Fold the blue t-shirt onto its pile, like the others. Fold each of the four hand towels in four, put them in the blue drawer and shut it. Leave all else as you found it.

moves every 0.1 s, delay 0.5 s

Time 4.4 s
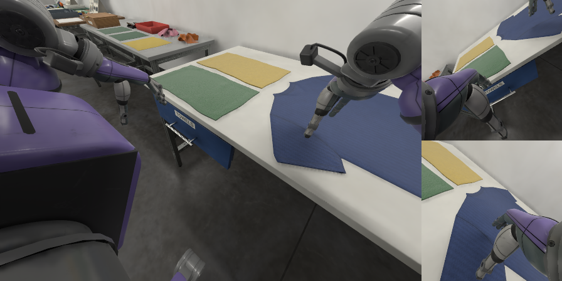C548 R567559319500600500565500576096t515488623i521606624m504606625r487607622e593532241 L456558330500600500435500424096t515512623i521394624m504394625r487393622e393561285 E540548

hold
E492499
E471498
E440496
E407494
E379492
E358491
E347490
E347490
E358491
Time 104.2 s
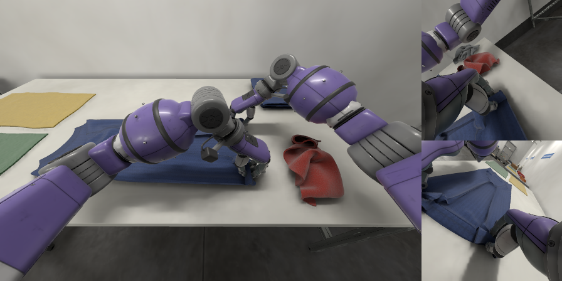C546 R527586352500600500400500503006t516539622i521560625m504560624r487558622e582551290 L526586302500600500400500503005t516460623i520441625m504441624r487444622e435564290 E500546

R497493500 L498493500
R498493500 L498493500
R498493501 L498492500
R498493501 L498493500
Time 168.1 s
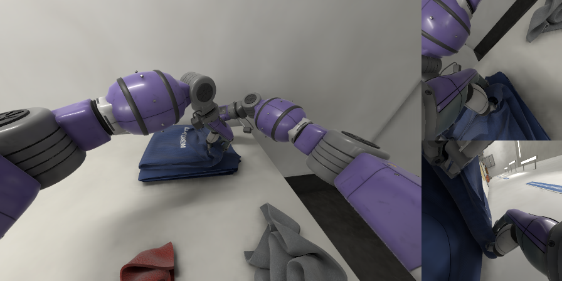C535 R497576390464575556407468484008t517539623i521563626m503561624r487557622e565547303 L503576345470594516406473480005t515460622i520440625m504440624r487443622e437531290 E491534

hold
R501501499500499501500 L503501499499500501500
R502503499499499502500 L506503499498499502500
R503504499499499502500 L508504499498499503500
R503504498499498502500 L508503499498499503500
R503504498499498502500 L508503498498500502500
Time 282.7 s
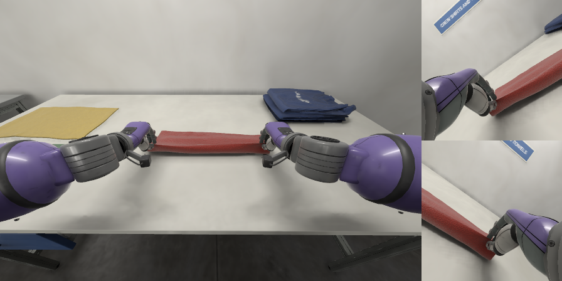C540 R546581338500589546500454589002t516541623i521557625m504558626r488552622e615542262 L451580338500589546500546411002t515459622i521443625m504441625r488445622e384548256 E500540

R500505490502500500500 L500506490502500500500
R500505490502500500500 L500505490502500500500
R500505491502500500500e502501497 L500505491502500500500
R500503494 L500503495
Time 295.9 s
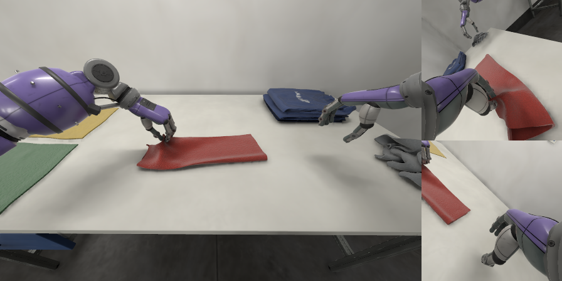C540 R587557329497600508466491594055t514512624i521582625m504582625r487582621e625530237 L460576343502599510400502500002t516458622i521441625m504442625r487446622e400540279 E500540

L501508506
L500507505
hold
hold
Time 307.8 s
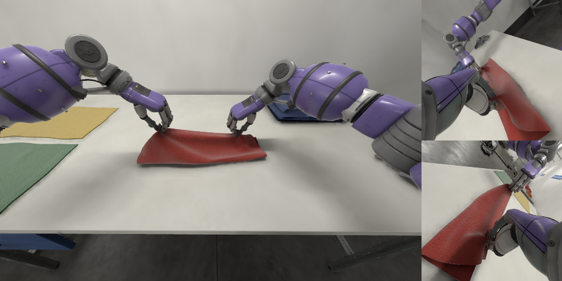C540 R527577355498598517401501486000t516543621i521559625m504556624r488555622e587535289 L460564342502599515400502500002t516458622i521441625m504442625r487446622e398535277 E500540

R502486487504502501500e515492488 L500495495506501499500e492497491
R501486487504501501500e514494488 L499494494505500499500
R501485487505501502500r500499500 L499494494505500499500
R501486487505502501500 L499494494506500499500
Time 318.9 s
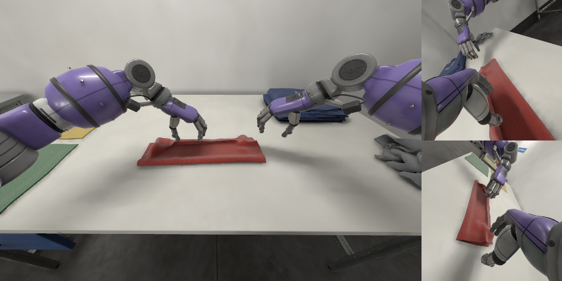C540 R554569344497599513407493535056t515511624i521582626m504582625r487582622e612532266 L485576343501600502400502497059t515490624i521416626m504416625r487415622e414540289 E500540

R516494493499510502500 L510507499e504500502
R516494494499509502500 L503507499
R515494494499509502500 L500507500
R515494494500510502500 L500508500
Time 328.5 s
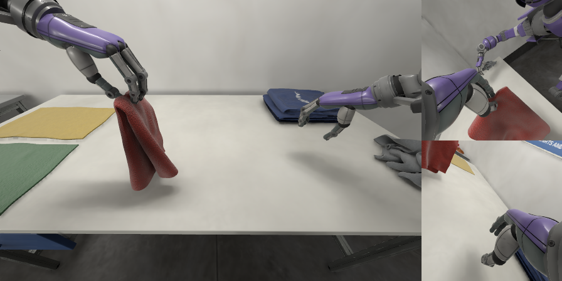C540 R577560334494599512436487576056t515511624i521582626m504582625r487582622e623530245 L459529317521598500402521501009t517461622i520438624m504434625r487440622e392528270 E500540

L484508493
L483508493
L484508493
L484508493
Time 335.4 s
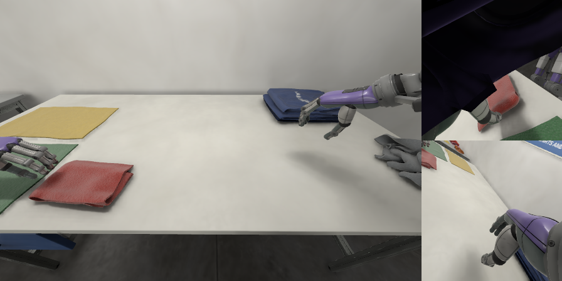C540 R577560334494599512436487576056t515511624i521582626m504582625r487582622e623530244 L384577310542591501409542499050t514486624i521421625m504421625r487420622e381536253 E500540

L508484502499497504500
L507484502500496504500
L508486503500496504500
L512489505499494504500
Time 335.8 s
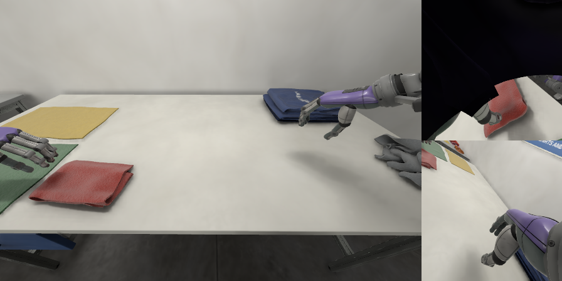C540 R577560334494599512436487576056t515511624i521582626m504582625r487582622e623530244 L387571311534594503406534493050t514486624i521421625m504421625r487420622e378533247 E500540

L516492507499492502500
L518494508500490501500
L518494509500490501500
L518494509499490501500
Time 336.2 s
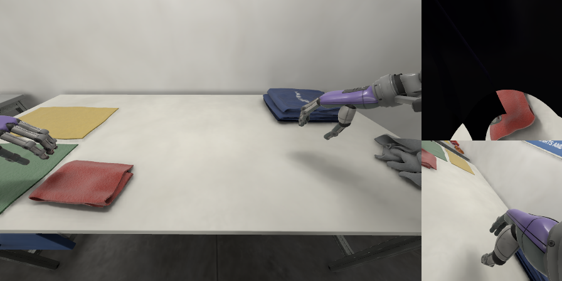C540 R577560334494599512436487576056t515511624i521582626m504582625r487582622e623530244 L390564312527596504405528488050t514486624i521421625m504421625r487420622e377531243 E500540

L518494509499491501500
L517494509499491501500
L517494509500490502500
L518494509500490502500
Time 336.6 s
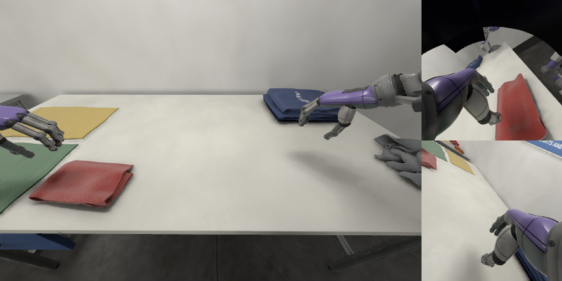C540 R577560334494599512436487576056t515511624i521582626m504582625r487582622e623530244 L397561315523597506406524476050t514486624i521421625m504421625r487420622e376531240 E500540

L518494508500490501500
L518494509499490501500
L517494509499491501500
L519494509500491501500
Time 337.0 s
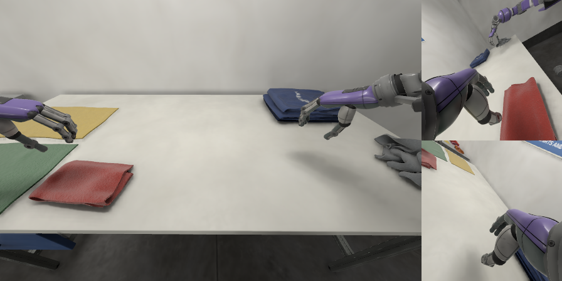C540 R577560334494599512436487576056t515511624i521582626m504582625r487582622e623530244 L404558319520598507410521462050t514486624i521421625m504421625r487420622e376530238 E500540

L518494508500491502500
Re501500500 L518494509499490502500e501494504
L518494509499490501500
L518494509500490501500
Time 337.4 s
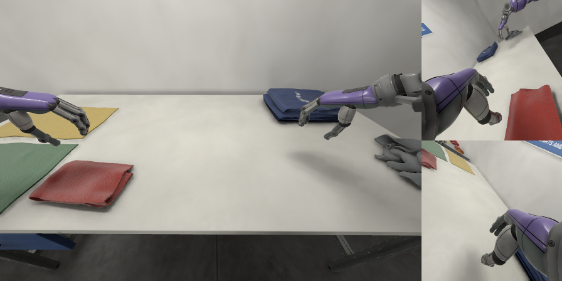C540 R577560334494599512436487576056t515511624i521582626m504582625r487582622e623530244 L411556323516598509416518449050t514486624i521421625m504421625r487420622e376530239 E500540

L516495508500491502500
L510496505500495501500
L504498502
hold
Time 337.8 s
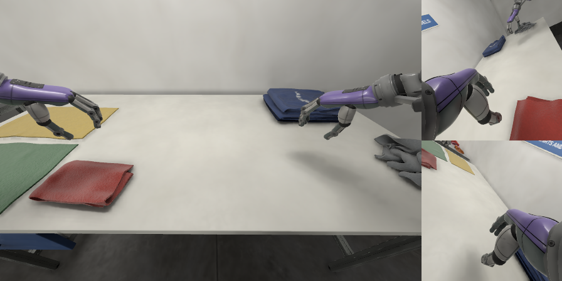C540 R577560334494599512436487576056t515511624i521582626m504582625r487582622e623530245 L418554326513599509422516439050t514486624i521421625m504421625r487420622e376529240 E500540

L500500500500500500500
hold
hold
E498501
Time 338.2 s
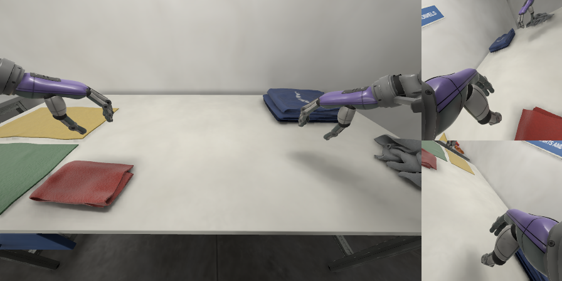C540 R577560334494599512436487576056t515511624i521582626m504582625r487582622e623530245 L424551330510599510430514430050t514486624i521421625m504421625r487420622e377527243 E500540

E482501
E452501
E420500
E400500
E400500
E421500
hold
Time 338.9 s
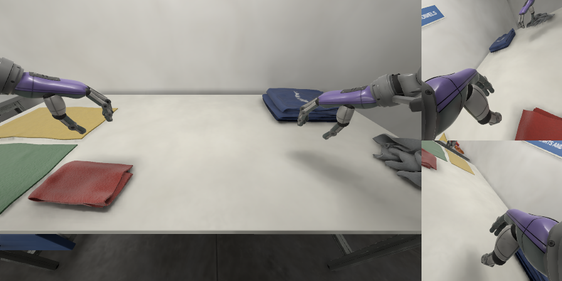C540 R573560337494599512433487573056t515511624i521582626m504582625r487582622e623530249 L421551327510599511432514428050t514486624i521421625m504421625r487420622e377527239 E498540

hold
hold
hold
hold
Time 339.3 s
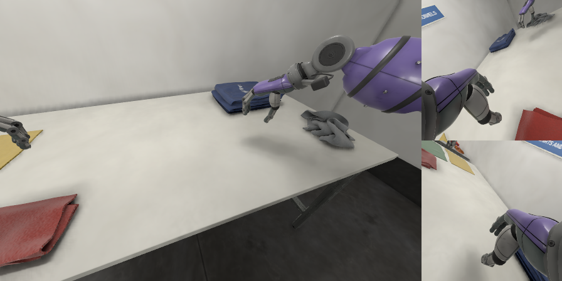C540 R526560357490599508410487542056t515511624i521582626m504582625r487582622e606530295 L389551289505599513466514407050t514486624i521421625m504421625r487420622e383527190 E475540

hold
hold
hold
B499498500
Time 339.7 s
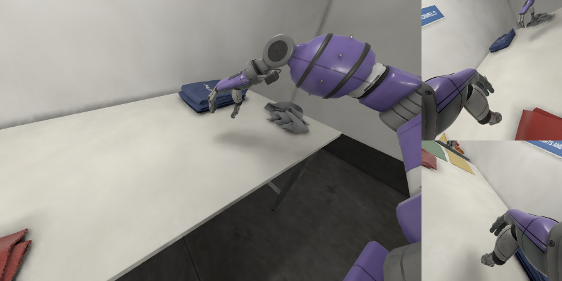C540 R511560359489599507406487532056t515511624i521582626m504582625r487582622e598530306 L383551276503599514476514404050t514486624i521421625m504421625r487420622e388527177 E469540

B499496500
B499494500
B500492500
B500489500
B499487500
B499485500
B499483500
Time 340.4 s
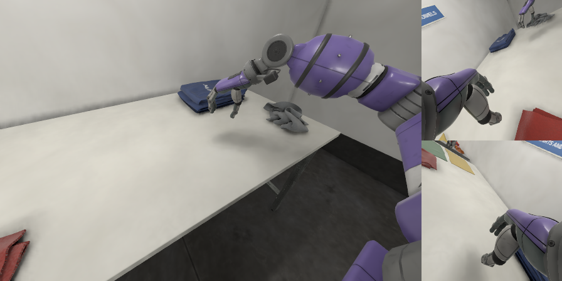C540 R511560359489599507406487531056t515511624i521582626m504582625r487582622e598530306 L383551275503599514477514404050t514486624i521421625m504421625r487420622e388527177 E469540

B499481500
B498478500
B498476500
B498474500
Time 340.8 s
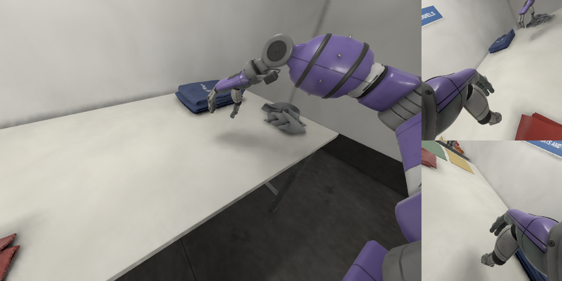C540 R511560359489599507406487531056t515511624i521582626m504582625r487582622e598530307 L383551275503599514477514404050t514486624i521421625m504421625r487420622e389527177 E469540

B498473500
B498472500
B498470500
B498468500
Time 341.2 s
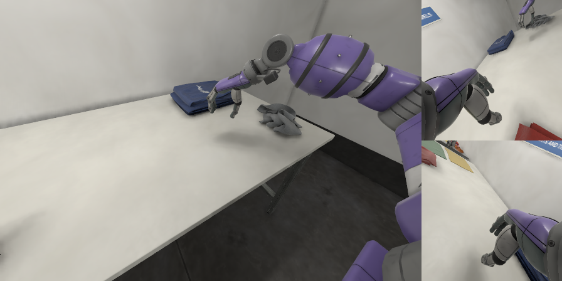C540 R511560359489599507406487531056t515511624i521582626m504582625r487582622e599530307 L383551275503599514477514404050t514486624i521421625m504421625r487420622e389527177 E469540

B498467500
B498465500
B497464499
B497463499
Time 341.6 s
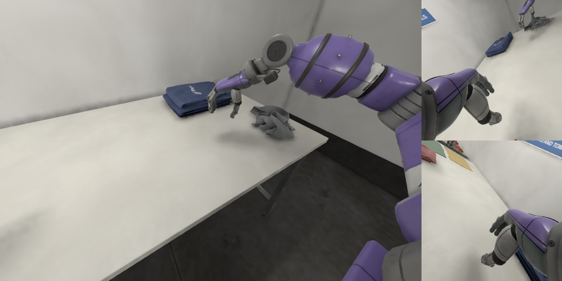C540 R511560359489599507406487531056t515511624i521582626m504582625r487582622e599530307 L383551275503599514477514404050t514486624i521421625m504421625r487420622e390527178 E469540

B497463500
B498462500
B498460500
B497459500
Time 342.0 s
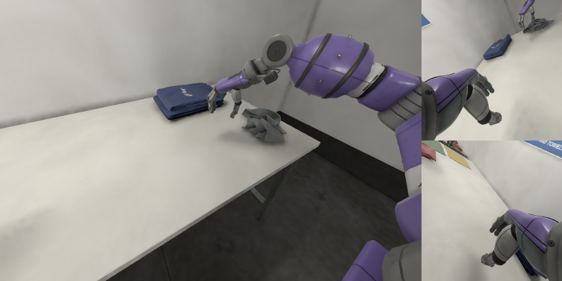C540 R511560359489599507406487531056t515511624i521582626m504582625r487582622e597530306 L383551275503599514477514404050t514486624i521421625m504421625r487420622e388527177 E469540

B497460500
B497459500
B497459500
B497459500
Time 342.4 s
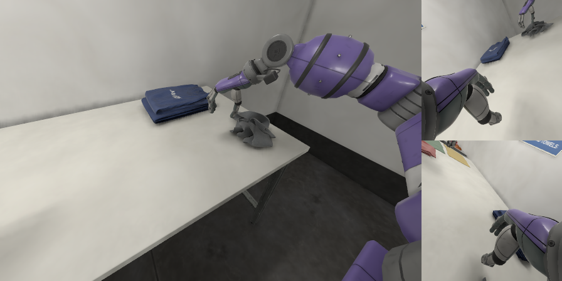C540 R511560359489599507406487531056t515511624i521582626m504582625r487582622e597530306 L383551275503599514477514404050t514486624i521421625m504421625r487420622e388527177 E469540

B497459500
B497459500
B497460500
B498460500
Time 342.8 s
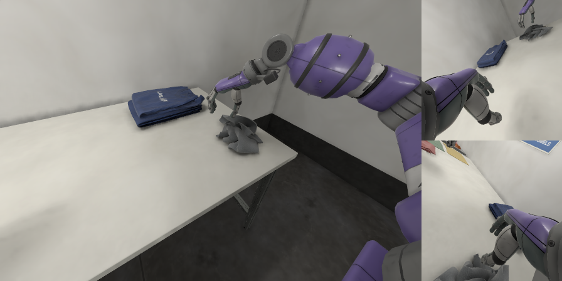C540 R511560359489599507406487531056t515511624i521582626m504582625r487582622e599530307 L383551275503599514477514404050t514486624i521421625m504421625r487420622e390527178 E469540

B498459500
B497461499
B497461499
B497462500
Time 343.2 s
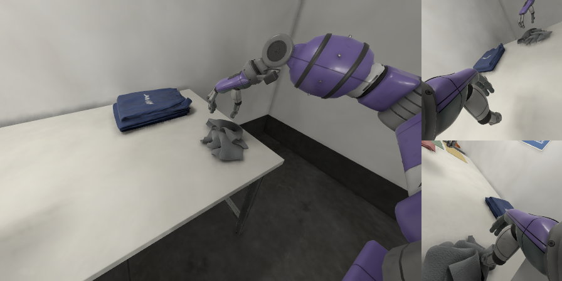C540 R511560359489599507406487531056t515511624i521582626m504582625r487582622e599530307 L383551275503599514477514404050t514486624i521421625m504421625r487420622e390527178 E469540

B498463500
B498465500
B498466500
B497468500
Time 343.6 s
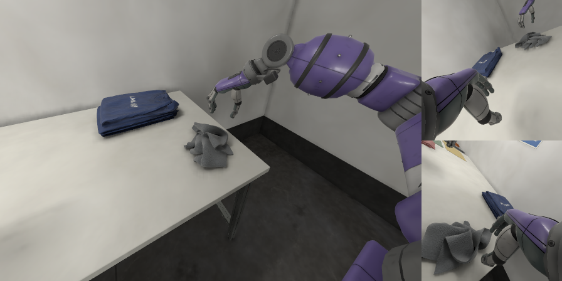C541 R511560359489599507406487531056t515511624i521582626m504582625r487582622e597530306 L383551275503599514477514404050t514486624i521421625m504421625r487420622e388527177 E469540

B497469500
B498470500
B498471500
B498473500
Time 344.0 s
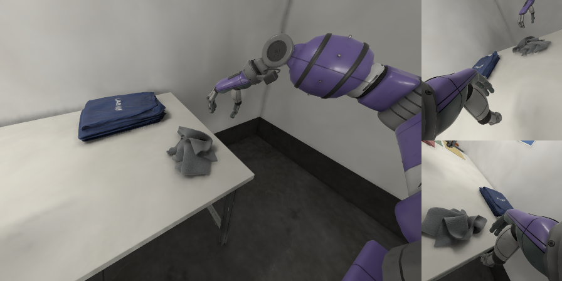C540 R511560359489599507406487531056t515511624i521582626m504582625r487582622e599530307 L383551275503599514477514404050t514486624i521421625m504421625r487420622e390527178 E469540

B498475500
B499477500
B499479500
B499481500
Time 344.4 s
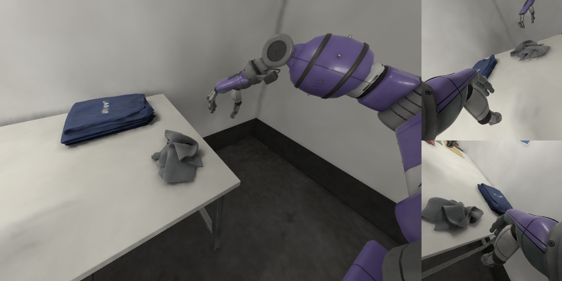C540 R511560359489599507406487531056t515511624i521582626m504582625r487582622e597530306 L383551275503599514477514404050t514486624i521421625m504421625r487420622e388527177 E469540

B499483500
B499485500
B499488500
B499490500
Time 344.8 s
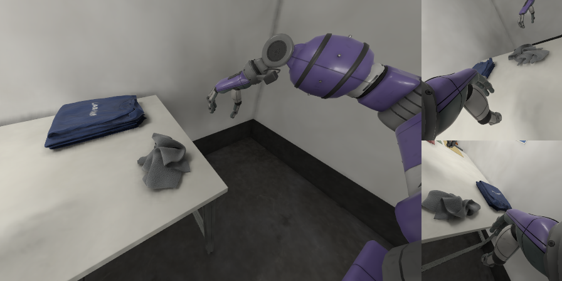C540 R511560359489599507406487531056t515511624i521582626m504582625r487582622e598530307 L383551275503599514477514404050t514486624i521421625m504421625r487420622e389527177 E469540

B499492500
B500494500
B500496500
hold
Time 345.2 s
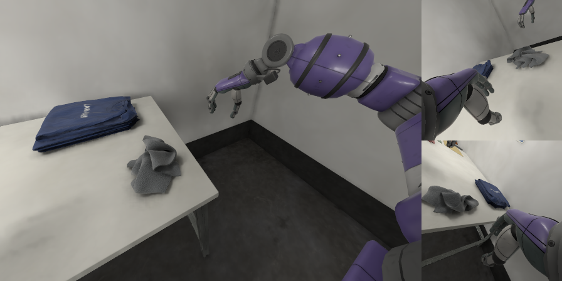C540 R511560359489599507406487531056t515511624i521582626m504582625r487582622e598530306 L383551275503599514477514404050t514486624i521421625m504421625r487420622e389527177 E469540

hold
hold
E510500
E535500
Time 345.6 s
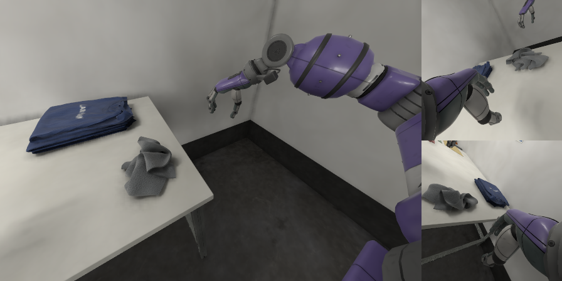C540 R511560359489599507406487531056t515511624i521582626m504582625r487582622e597530306 L383551275503599514477514404050t514486624i521421625m504421625r487420622e388527177 E469540

E567500
E594500
E604500
E592500
